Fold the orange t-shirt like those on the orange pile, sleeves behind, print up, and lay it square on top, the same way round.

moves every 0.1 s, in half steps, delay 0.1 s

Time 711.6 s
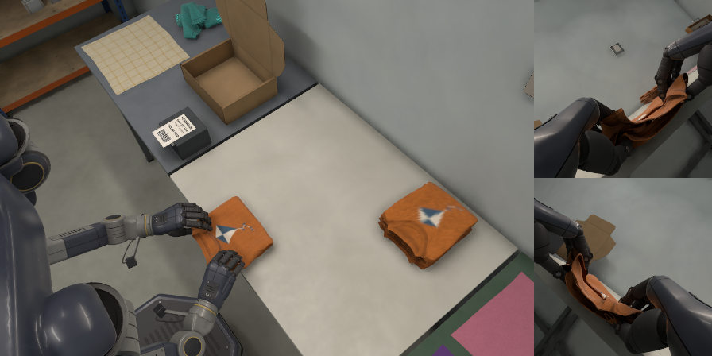C557 R454757354531565570526424559002t520545621i528562625m503562625r487560623l473559609e373712270 L436757378576564508436577493002t517454620i520435626m504437625r487440622l472440609e326712333

Rt500527485i492479492m501488495 Lt503470481i499528488r500503500
Rt498521490i491484494m501490496l500499500 Lt504470481i501529488m501511495
Rt497514495i493487496m500493497r500496499 L499500502500500500500t504469480m501511495
Rt499512495l500499500 Lt502470481i497528488r500503499l500501500
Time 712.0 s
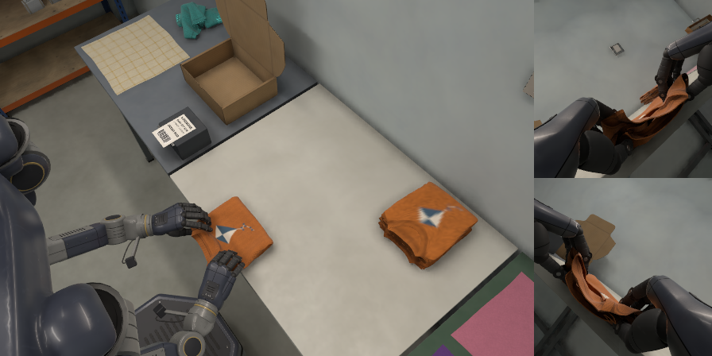C557 R454757354531565570526424559003t518545621i521563626m504561625r488558622l473558609e373712270 L436757378576564508436577493002t519453621i522435626m504437625r487441623l472441609e326712333

R500500500 Li498529488
Rt500513494 Lt504468479i500530487m501512495
Rt500518492i499483494m500492497
Rt500516493i500484495
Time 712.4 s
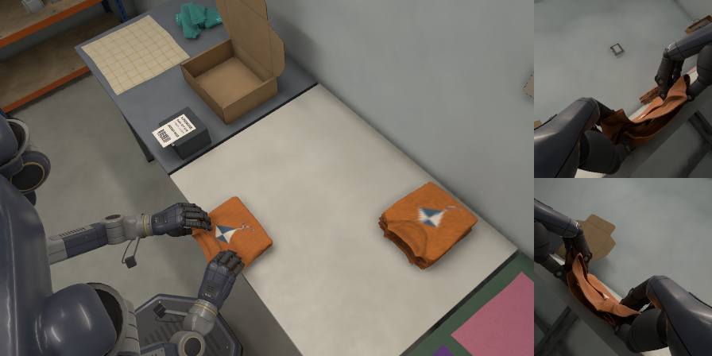C557 R454757354531565570526424559003t518544622i522563626m503561625r487558622l473557609e373712270 L436757378576564508436577493001t519453621i521435627m504438625r487442622l472442609e326712333

Rt500514494i500486495m500493497 Li499531487
Lr501503499
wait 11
R500492500 L502492501e492500509
R502484501499500502500 L503484502499500502500e486498510
R503480502498500503500 L503480502498500503500t502471482i499529488m500511495
